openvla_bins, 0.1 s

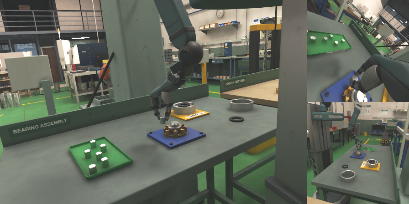R 32 51 737, 9 97 23, -79 -7 61, 6, tips 15 31 124, 15 61 125, 7 45 63. Base. Camera 318, -9 -97 -23

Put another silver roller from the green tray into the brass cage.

142 125 137 129 141 132 0 128 128 128 128 128 128 128 128 128 128 128 128
